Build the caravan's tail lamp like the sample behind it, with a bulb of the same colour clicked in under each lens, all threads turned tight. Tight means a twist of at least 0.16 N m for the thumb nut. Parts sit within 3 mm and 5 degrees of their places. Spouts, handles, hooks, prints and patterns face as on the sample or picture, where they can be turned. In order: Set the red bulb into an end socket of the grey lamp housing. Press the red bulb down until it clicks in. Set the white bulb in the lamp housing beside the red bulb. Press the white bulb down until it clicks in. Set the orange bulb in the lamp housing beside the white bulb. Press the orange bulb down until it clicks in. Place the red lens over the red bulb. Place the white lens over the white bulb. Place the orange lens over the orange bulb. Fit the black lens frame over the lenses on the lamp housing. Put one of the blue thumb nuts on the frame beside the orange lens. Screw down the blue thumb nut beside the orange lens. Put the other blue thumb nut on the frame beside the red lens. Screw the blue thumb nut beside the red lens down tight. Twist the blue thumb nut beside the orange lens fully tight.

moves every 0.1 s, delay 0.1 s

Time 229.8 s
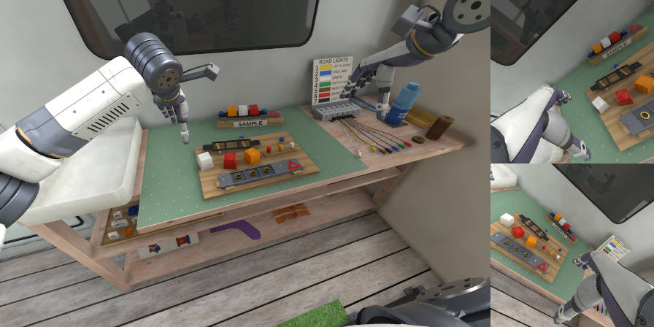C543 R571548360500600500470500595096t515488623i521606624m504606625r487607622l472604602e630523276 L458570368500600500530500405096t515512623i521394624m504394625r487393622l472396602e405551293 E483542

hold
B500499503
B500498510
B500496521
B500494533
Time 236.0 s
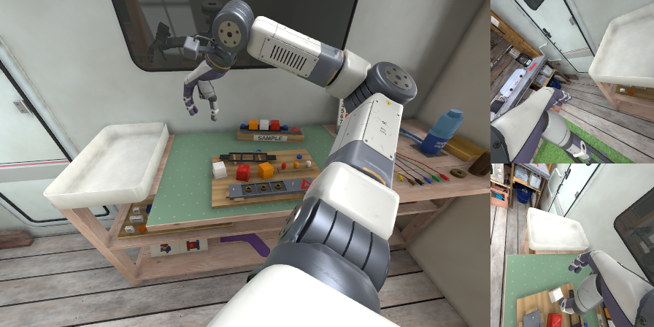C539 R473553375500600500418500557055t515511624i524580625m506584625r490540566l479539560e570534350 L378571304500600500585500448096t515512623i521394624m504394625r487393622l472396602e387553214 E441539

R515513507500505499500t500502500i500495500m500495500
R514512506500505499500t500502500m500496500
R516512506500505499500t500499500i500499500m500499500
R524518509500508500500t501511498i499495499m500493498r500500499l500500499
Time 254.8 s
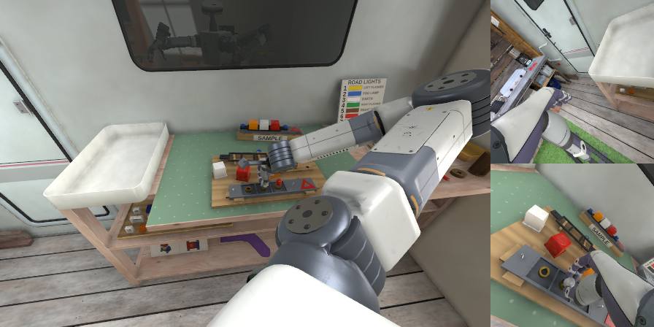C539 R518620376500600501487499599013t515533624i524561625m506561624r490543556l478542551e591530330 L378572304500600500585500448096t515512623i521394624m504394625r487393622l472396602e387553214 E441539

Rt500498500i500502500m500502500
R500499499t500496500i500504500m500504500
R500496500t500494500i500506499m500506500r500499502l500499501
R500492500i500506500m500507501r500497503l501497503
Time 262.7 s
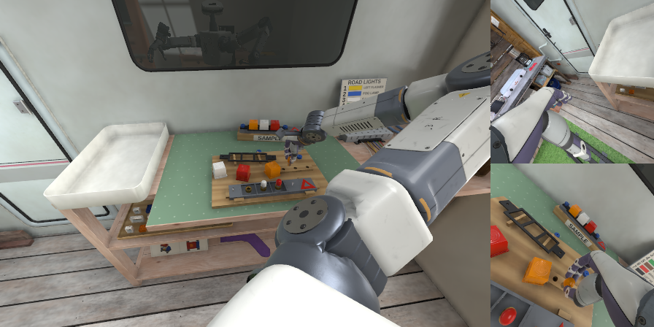C539 R546612401500600500487500599013t515533624i524561625m506561625r490541558l479541552e592519321 L378572304500600500585500448096t515512623i521394624m504394625r487393622l472396602e387553214 E441539

R453492470
R449494468r500501499
R447497467
R448501468
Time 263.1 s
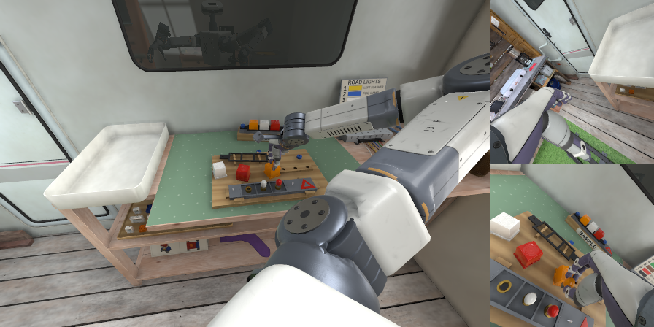C539 R526608389500600500487500599013t515533624i524561625m506561625r490542556l478542551e592521323 L378572304500600500585500448096t515512623i521394624m504394625r487393622l472396602e387553214 E441539

R450506469e487525531
R457511474
R467517480500500501500
R480518487
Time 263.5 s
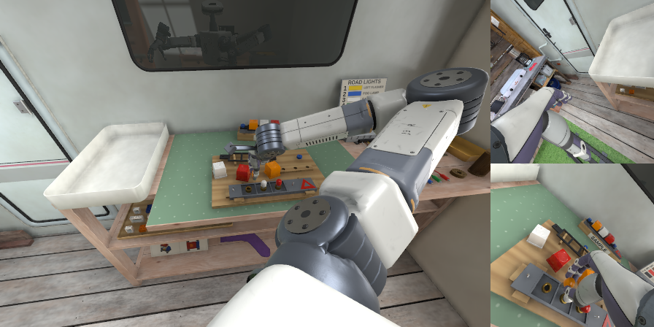C539 R508610377500600500487500599013t515533624i524561625m506561625r490542556l478542550e588530333 L378572304500600500585500448096t515512623i521394624m504394625r487393622l472396602e387553214 E441539

R490517493
R496512497
hold
R500503500
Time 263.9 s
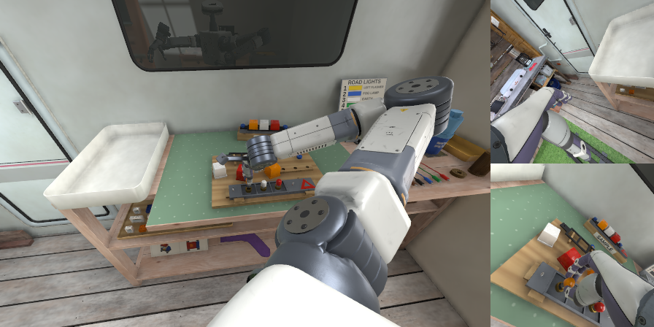C539 R504616375499600500487499599013t515533624i524561625m506561625r490542556l478542550e584535340 L378571304500600500585500448096t515512623i521394624m504394625r487393622l472396602e387553214 E441539

hold
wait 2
R500501499
R500502499
R500504498
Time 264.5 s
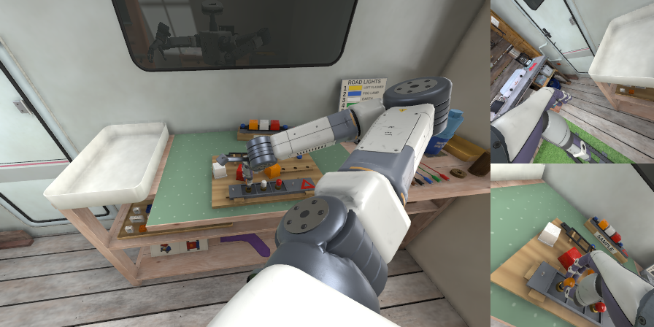C539 R504617375499600500487499599013t515533624i524561625m506561625r490542556l478542550e584535340 L378571304500600500585500448096t515512623i521394624m504394625r487393622l472396602e387553214 E441539

R500505499
R500507499
R500507500
R500506500
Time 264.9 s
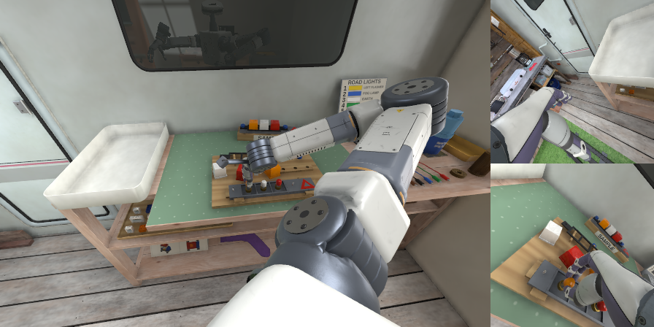C539 R504618374499600500487499599013t515533624i524561625m506561625r490542556l478542550e583535341 L378572304500600500585500448096t515512623i521394624m504394625r487393622l472396602e387553214 E441539

R500504500
hold
hold
hold
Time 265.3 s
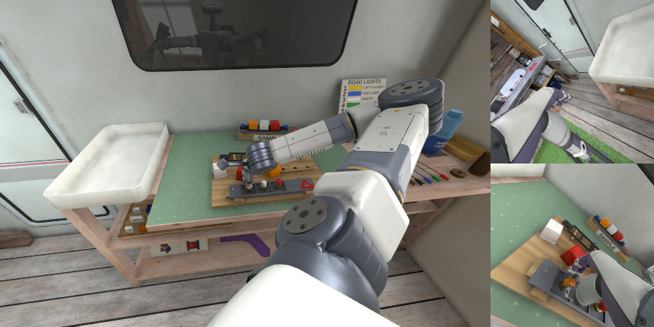C539 R504620374499600500487499599013t515533624i524561625m506561625r490542556l478542550e583536341 L378572304500600500585500448096t515512623i521394624m504394625r487393622l472396602e387553214 E441539

Rt501507498i499496499m500497499
R500501500t500500499i500499500m500499500
R500500500t500498500i500502500m500502500
R500499500t500496500i500504500m500504500
R500494500t500495500i500507500m500506500r500499502l500499501
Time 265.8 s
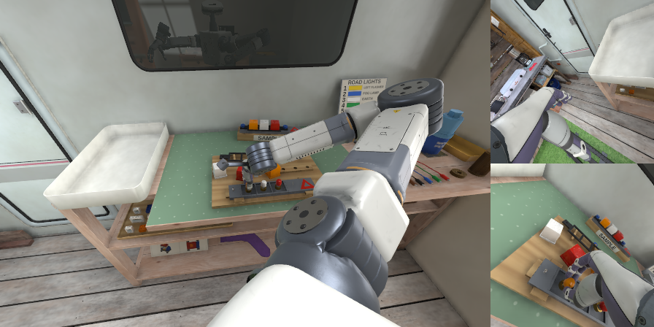C539 R504620374499600500487500599016t515531624i524562625m506563625r490542556l478542550e583536341 L378572304500600500585500448096t515512623i521394624m504394625r487393622l472396602e387553214 E441539

R500491500t500495500i500506500m500506500r500497503l501498505
R500487503m500503500r500499506l500499504
R500487507t500498501r500500504l501498504
R499489512r500500503l500499504
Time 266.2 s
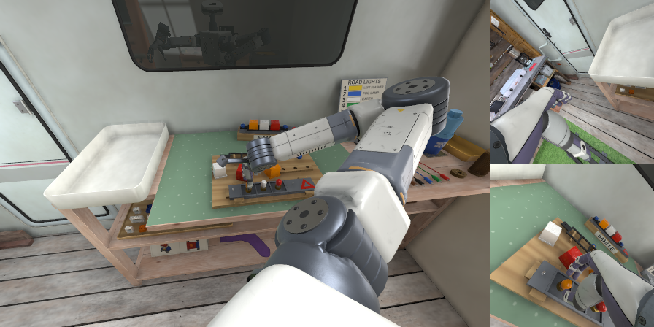C539 R504617375499600500487500599028t515526624i524569625m506569625r490540561l478540555e583535340 L378571304500600500585500448096t515512623i521394624m504394625r487393622l472396602e387553214 E441539

R498495514r500500502l501499504
R498500514500500499500r500500502l500500503
R499504511r500500502
R500507506r500500502
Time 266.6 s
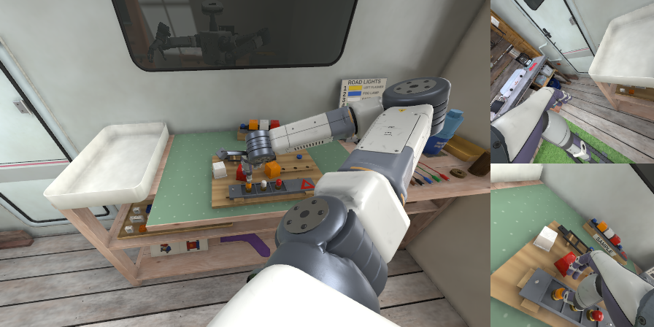C539 R504615380500600500487500599029t515525625i524569625m506569625r490540564l479539559e583535340 L378571304500600500585500448096t515512623i521394624m504394625r487393622l472396602e387553214 E441539

R500509502r500500502
R501512500
R502515500
R502519501
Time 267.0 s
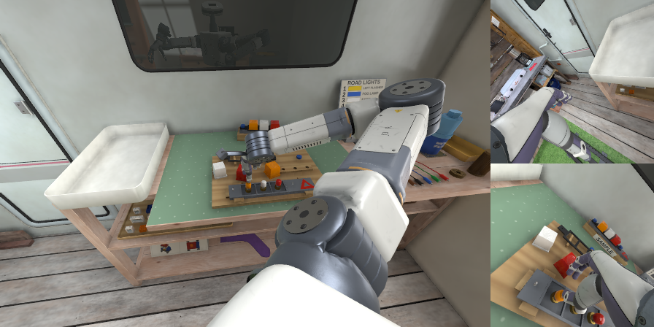C539 R503616382500600501487499599028t515525624i524569625m506569625r490540566l478539559e582536342 L378571304500600500585500448096t515512623i521394624m504394625r487393622l472396602e387553215 E441539

R503522502
hold
hold
R502517503
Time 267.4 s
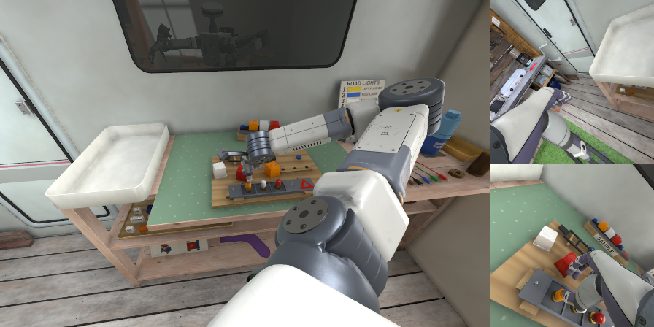C538 R503616382499600500487500599027t515526623i524569625m506569625r490540566l478539559e582536343 L378571304500600501585500448096t515512623i521394624m504394625r487393622l472396602e387553216 E441539

R501512502t501498502
R500505502
R499500501t500498502
R499499501
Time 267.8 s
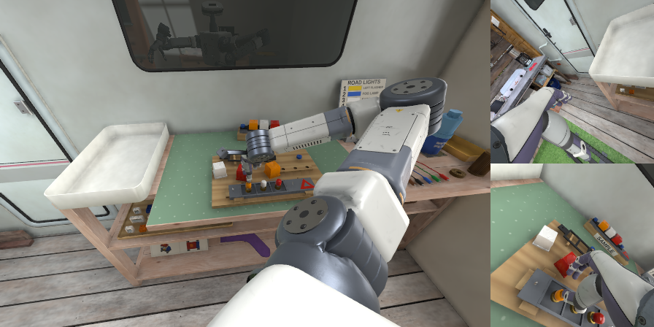C539 R503616382500600499487501599028t515525624i524569625m506569625r490540566l478539559e583535342 L378571304500600500585500448096t515512623i521394624m504394625r487393622l472396602e387553214 E441539

hold
R500500499501500500500
Rt501500499
Rt501500499
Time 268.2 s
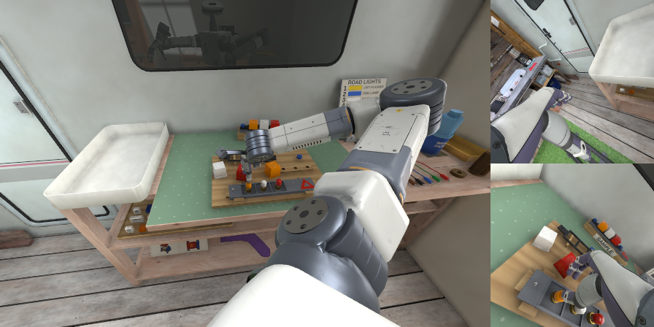C539 R503615381500600500487500599030t515524626i524569625m506569625r490540566l478539559e583536341 L378571304500600500585500448096t515512623i521394624m504394625r487393622l472396602e387553214 E441539

R500500501t500490499i500510500m500511500
R500498501500501500500t500484499i500517500m500517500
R499496503500502500500
R498495505500504500500t500492500
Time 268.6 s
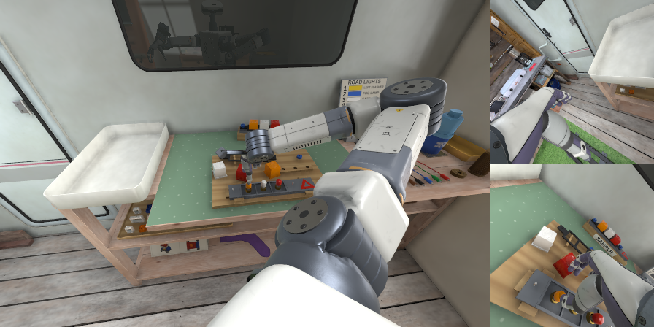C539 R503615381500600500488500599054t515513624i524581626m506581625r490540566l478539559e583535341 L378571304500600500585500448096t515512623i521394624m504394625r487393622l472396602e387553214 E441539

R497495508500505500500
R497495510500507500500
R496494513500510500500
R495494516500512500500
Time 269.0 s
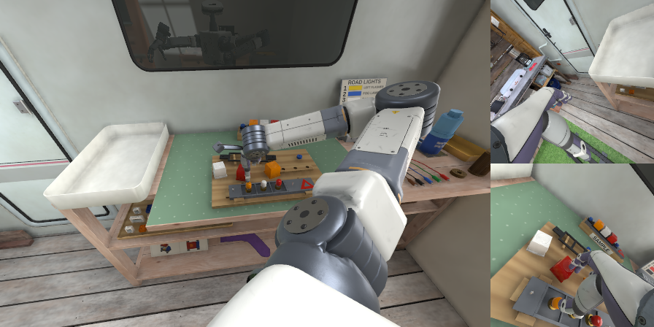C539 R502613384500600500496500600063t515508624i524586625m506585625r490540566l478539559e582537343 L378571304500600500585500448096t515512623i521394624m504394625r487393622l472396602e387553214 E441539

R495495518500513500500
R494496520500514500500
R495499519500514500500
R495502516500512500500
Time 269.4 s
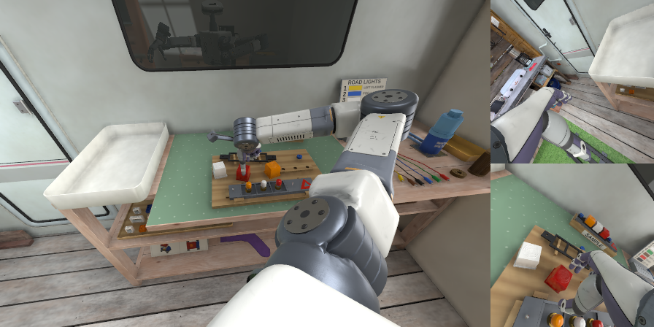C539 R500611391500600500514500599063t515508624i524586625m506585625r490540566l478539559e577542347 L378571304500600500585500448096t515512623i521394624m504394625r487393622l472396602e387553214 E441539

R497504512501508500500
R498506508501505500500
R500506504
R500505501
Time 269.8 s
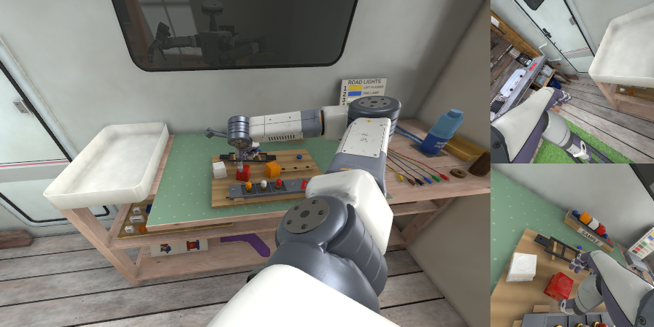C539 R499613396500600500524500597063t515508624i524586625m506585625r490540566l478539559e573547351 L378571304500600500585500448096t515512623i521394624m504394625r487393622l472396602e387553214 E441539

hold
hold
hold
R500502500
R500505500
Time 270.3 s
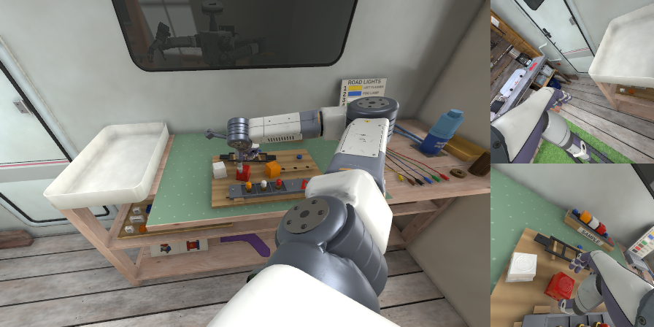C539 R499614396500600500524500597063t515508624i524586625m506585625r490540566l478539559e573547351 L378571304500600500585500448096t515512623i521394624m504394625r487393622l472396602e387553214 E441539

R500509500
R500513500
R500516500
R500517500
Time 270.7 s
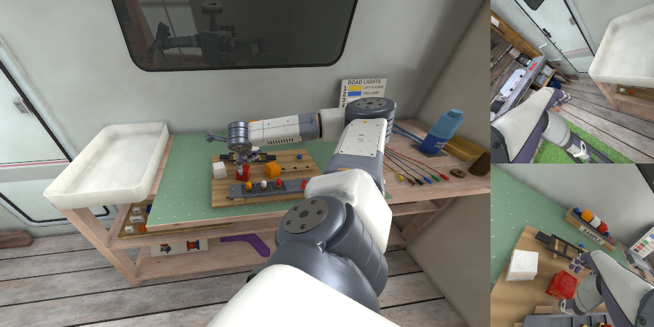C539 R499617396500600500524500597063t515508624i524586625m506585625r490540566l478539559e572548352 L378571304500600500585500448096t515512623i521394624m504394625r487393622l472396602e387553214 E441539

R500513500
R500509500
R500505500
hold
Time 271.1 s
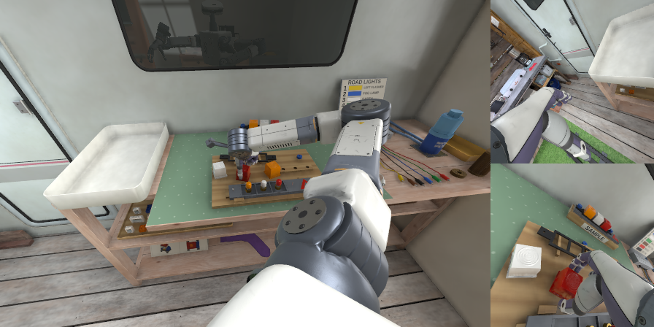C539 R499622396500600500524500597063t515508624i524586625m506585625r490540566l478539559e571549352 L378571304500600500585500448096t515512623i521394624m504394625r487393622l472396602e387553214 E441539

hold
hold
Rt500513500i500488500m500488500
hold
Rt500511500i499489500m500489500
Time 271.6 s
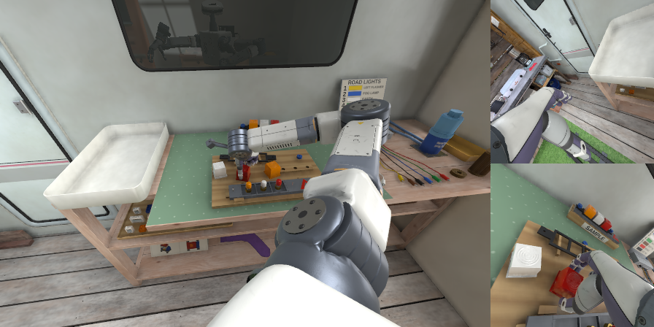C539 R499622396500600500524500597050t515514625i524579626m506579625r490540566l478539559e571549352 L378571304500600500585500448096t515512623i521394624m504394625r487393622l472396602e387553214 E441539

Rt500504500i499499500m500499500
Rt500509498i499498499m500498499r500500497l501500498
Rt501515497i499496499m500496498
R500499500i500494499r500500497l501501497
R500497500t501514498i500492499m500492498r500500497
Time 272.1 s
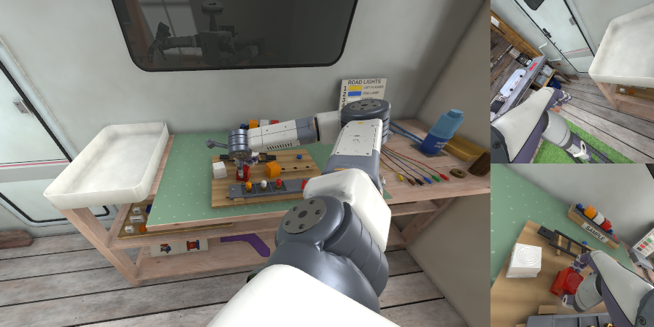C539 R499622396500600500524500597042t515519624i523576625m506576625r490540564l479539558e571549352 L378571304500600500585500448096t515512623i521394624m504394625r487393622l472396602e387553214 E441539

R500493500i500491499r500500497l500500498
R501488499r500500497l500500498
R504482498500499500500i499493499r500500497l500500498
R507477496500498500500
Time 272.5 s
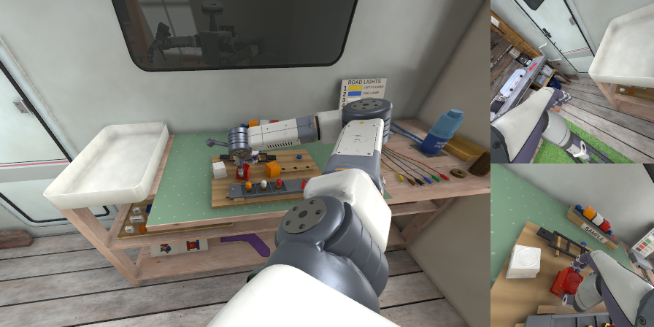C539 R499620396500600500524500597042t515518624i524575625m507576625r490540560l479540555e572549352 L378572304500600500585500448096t515512623i521394624m504394625r487393622l472396602e387553214 E441539

R513474494500496500500r500501497l500501498
R519474490499494500500
R528475486500491500500e529470470
R536478482500488500500r499501499l500501498e535465459
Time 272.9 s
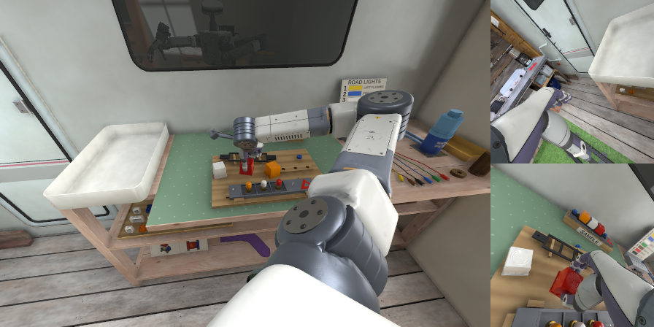C539 R504611393500600500519500598042t515518624i524575625m507575625r490541557l479541552e577542347 L378572304500600500585500448096t515512623i521394624m504394625r487393622l472396602e388553214 E441539

R543484478500486501500e537462448
R548490475500485501500e536460439
R547500475500485501500m499493499r500502499e530468440
R542512479500487500500
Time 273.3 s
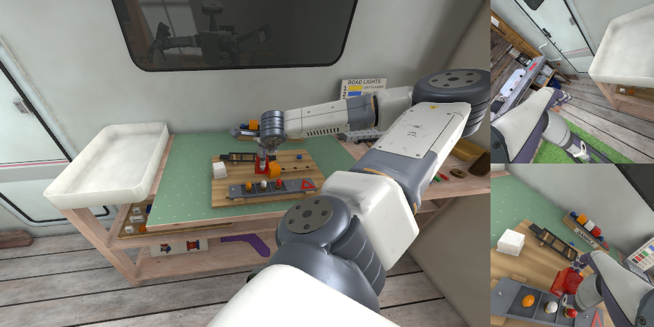C539 R519604386499600500502500600042t515518624i524575625m507575625r490542556l478542551e591528329 L378572304500600500585500448096t515512623i521394624m504394625r487393622l472396602e387553214 E441539

R531524485499490500500
R519530491499494500500
R508527496
R503520499500499500500
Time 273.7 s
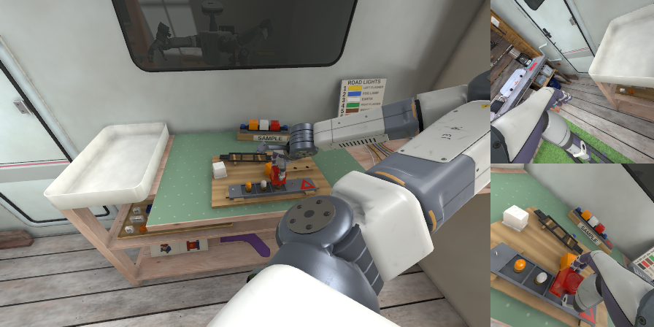C539 R532612379499600500488500599042t515518624i524575625m506575625r490543556l478542550e597523316 L378572304500600500585500448096t515512623i521394624m504394625r487393622l472396602e387553214 E441539

R501511500
R501506500
hold
hold
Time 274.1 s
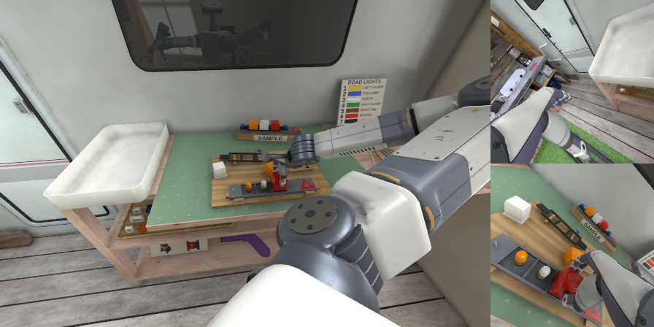C539 R533617379499600500487500599042t515518624i524575625m506575625r490543556l478542550e597525317 L378572304500600500585500448096t515512623i521394624m504394625r487393622l472396602e387553214 E441539

hold
hold
R499500500500499500500
R499502500
R500504500501499499500
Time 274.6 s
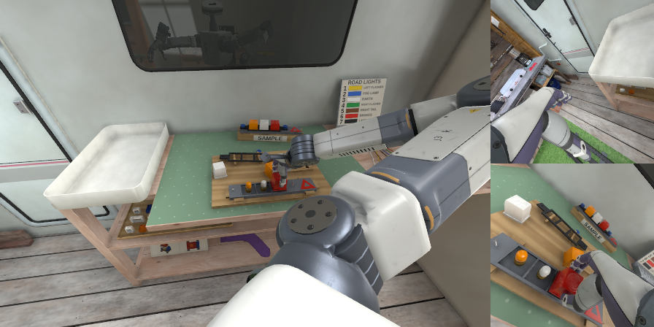C539 R532618379499600500486500599042t515518624i524575625m506575625r490543556l478542550e597525317 L378572304500600500585500448096t515512623i521394624m504394625r487393622l472396602e387553214 E441539

R500506500
R500506500
R500506500
R500505500
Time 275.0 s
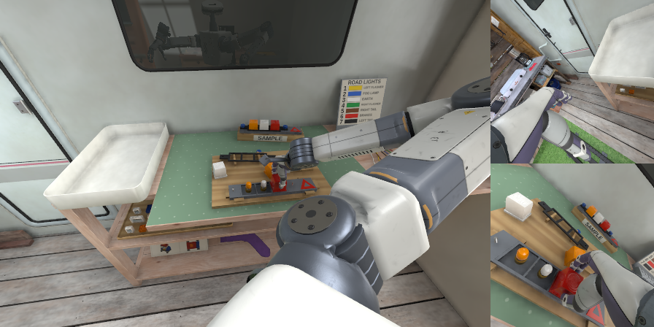C539 R533620379500600501486499599042t515518624i524575625m506575625r490543556l478542550e597527318 L378572304500600500585500448096t515512623i521394624m504394625r487393622l472396602e387553214 E441539

R500503500
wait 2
Rt500507499i500497500m500496499
R500500500t500501500i500499500m500499500
Rt500498500i500502500m500502500
Rt500496500i500504500m500504500
R500498500t500490500i500511500m500511500r500499502l500499501
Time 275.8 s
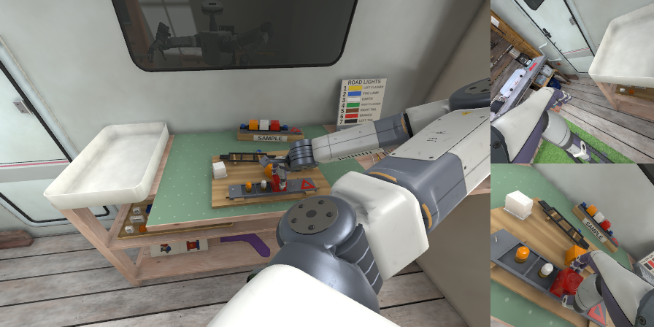C539 R533621379500600501486499599044t515517625i524576625m506576625r490543556l478542550e597527319 L378572304500600500585500448096t515512623i521394624m504394625r487393622l472396602e387553214 E441539

R500495500i500508500m500509500r500496504l501498505
R499489501t500494500m500505500r500499505l500499504
R497484501t500499500r500499503l501498504
R492479503500499500500r500501504l501499504
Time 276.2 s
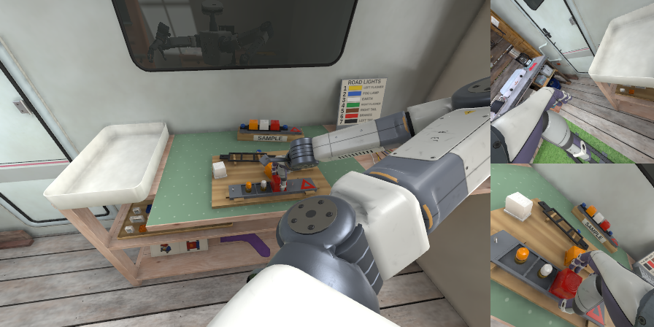C539 R532619379500600501486499599063t515508625i524586625m506586625r490540560l478540554e597526318 L378572304500600500585500448096t515512623i521394624m504394625r487393622l472396602e387553214 E441539

R487477504l501499504
R478477508500498500500r500501503
R469480512500497500500r500500502
R459485516500496500500l500500501
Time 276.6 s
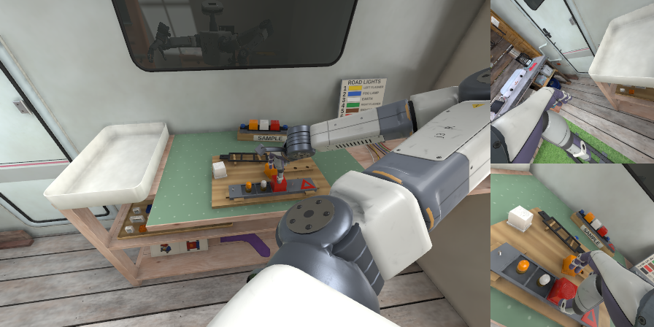C539 R529611380500600501485499599063t515508625i524586625m506586625r490541563l479539558e596523319 L378572304500600500585500448096t515512623i521394624m504394625r487393622l472396602e387553214 E441539

R452491518499496500500r500499501
R446497519499496500500r500499501e478528545
R445502520500496500500e473535546
R444505521500495500500e469540545
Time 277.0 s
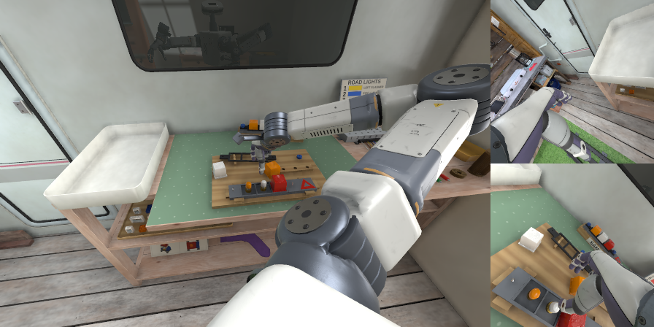C539 R511606387500600500479500598063t515508625i524586625m506586625r490541565l479539560e589529333 L378572304500600500585500448096t515512623i521394624m504394625r487393622l472396602e387553214 E441539

R443507521500495500500
R445508520500495500500
R448510518501496500500
R458510515501497500500
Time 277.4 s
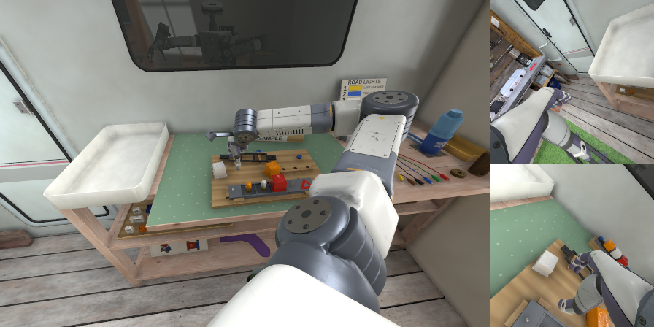C539 R489608395500600499473501596063t515508625i524586625m506586625r490540566l479539560e575545349 L378571304500600500585500448096t515512623i521394624m504394625r487393622l472396602e387553214 E441539

R468510511501498500500
R480508508500498500500
R488507505
R495505502
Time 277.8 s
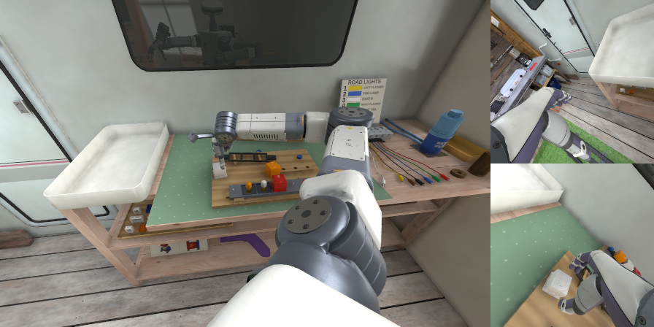C539 R476612399501600500470501595063t515508625i524586625m506586625r490540566l479539560e564556356 L378572304500600500585500448096t515512623i521394624m504394625r487393622l472396602e388553214 E441539

R498504500
hold
R500500500
hold
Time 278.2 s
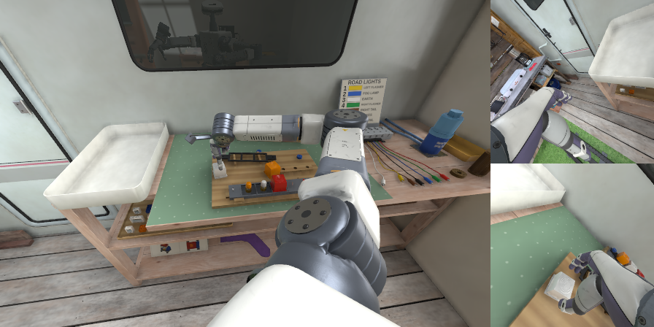C539 R474614400501600500469500595063t515508625i524586625m506586625r490540566l479539560e563557357 L378572304500600500585500448096t515512623i521394624m504394625r487393622l472396602e387553214 E441539

hold
R500502500
R500504499
R500509499
R500513499
R500516500
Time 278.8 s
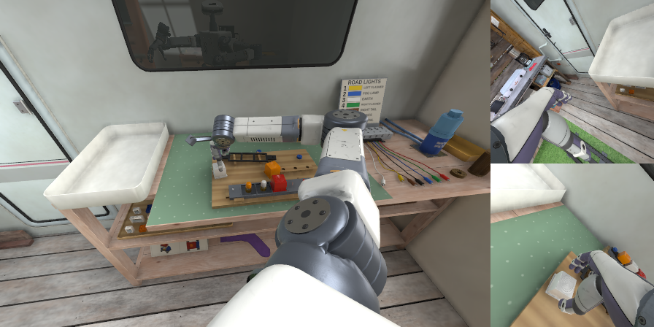C539 R474616400500600500469500595063t515508625i524586625m506586625r490540566l479539560e563557357 L378572304500600500585500448096t515512623i521394624m504394625r487393622l472396602e387553214 E441539

R501516500
R500514500
R500509500
R500505500
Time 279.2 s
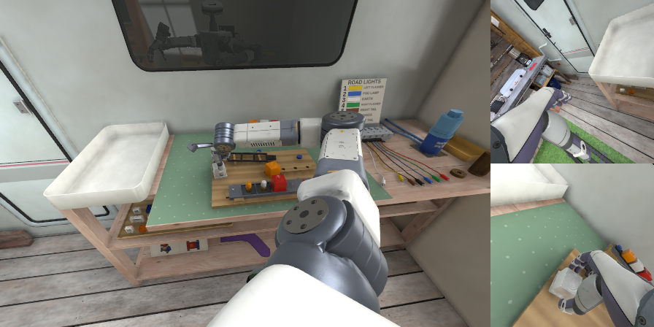C539 R474622400501600500469500595063t515508625i524586625m506586625r490540566l479539560e562558357 L378572304500600500585500448096t515512623i521394624m504394625r487393622l472396602e387553214 E441539

hold
R500501500
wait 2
Rt500511500i500488500m500488500
hold
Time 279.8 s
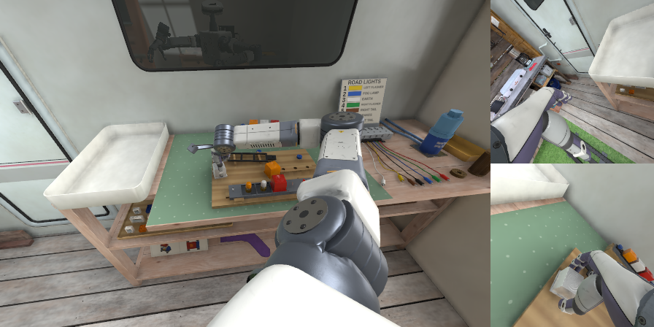C539 R474622400501600500469500595063t515508625i524586625m506586625r490540566l479539560e562558357 L378572304500600500585500448096t515512623i521394624m504394625r487393622l472396602e387553214 E441539

Rt500510500i500489500m500489500
Rt500503500
Rt500503499i500498499m500498499
Rt501510498i499496499m500497498r500500498l500501498
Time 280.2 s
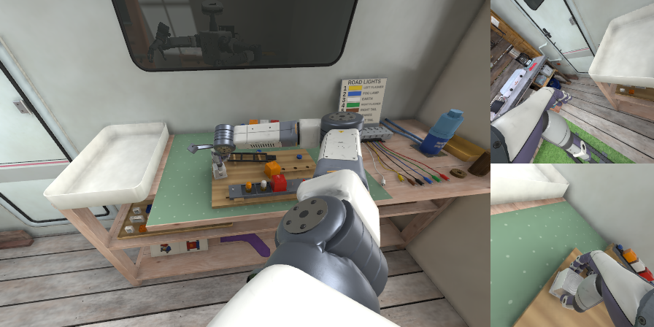C539 R474622400501600500469500595044t515516625i524574626m506575626r490540566l479539560e562558357 L378572304500600500585500448096t515512623i521394624m504394625r487393622l472396602e387553214 E441539

Rt501515497i499494499m500495498r500500497l501500497
Rr500500497l501501497
R500499500t501515498i499491499m500492499r500500497l501501497
R501497500t501514498r500500497
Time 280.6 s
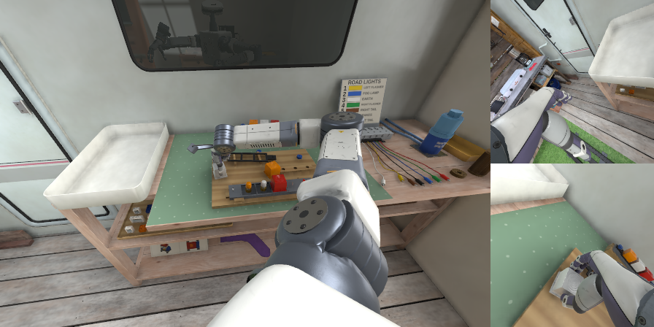C539 R474622400501600500469500595042t515518624i524575625m506575625r490540563l479539557e562558357 L378572304500600500585500448096t515512623i521394624m504394625r487393622l472396602e387553214 E441539

R503494499m500492498r500500497l500500498
R506491497r500500497l500500498
R511488494500501501500
R516486492500502501500i500493498r500501497l500501498
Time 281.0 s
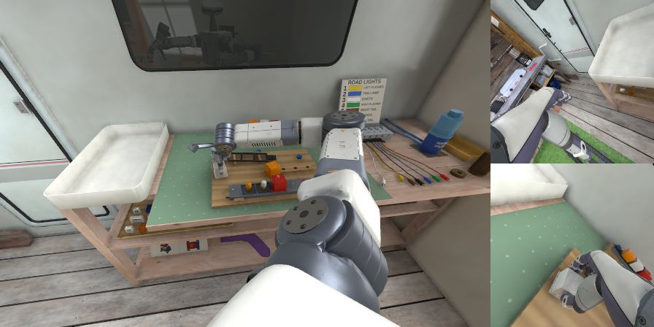C539 R475621399501600500469500595042t515517624i524574626m506574625r490540559l479540554e563557357 L378572304500600500585500448096t515512623i521394624m504394625r487393622l472396602e387553214 E441539

R521484489500503500500
R525483487500503500500
R530481484500504500500i499493499r499501499l500501499
R534481483500504500500
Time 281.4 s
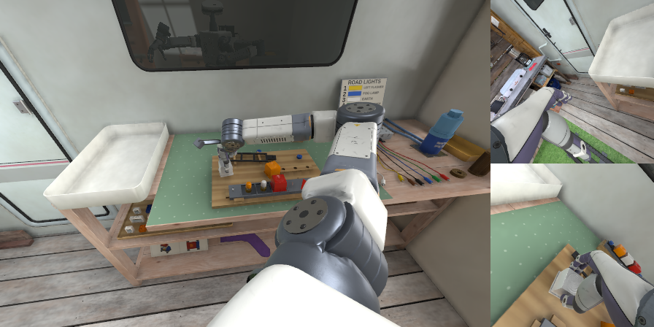C539 R483615396500600500472500596042t515517624i524574625m507574625r490541557l479541552e570550353 L378572304500600500585500448096t515512623i521394624m504394625r487393622l472396602e387553214 E441539

R540479480499505500500
R544478478499505499500r500502499e533465466
R547482475499506499500e533466461
R548489474500506500500e531468457
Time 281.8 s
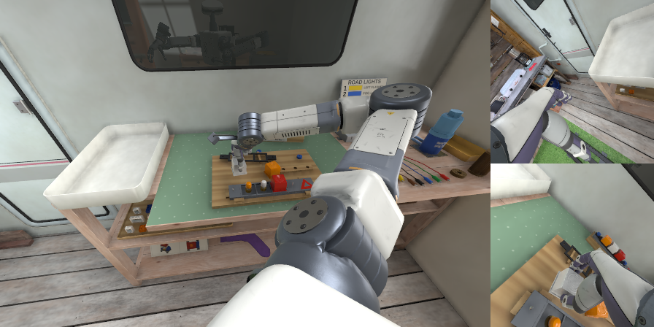C539 R497607388500600500478500598042t515517624i524574625m507574625r490542556l478542551e581537343 L378572304500600500585500448096t515512623i521394624m504394625r487393622l472396602e387553214 E441539

R546501477500505500500e525472459
R537514481499504500500
R526525487499503500500
R514529493
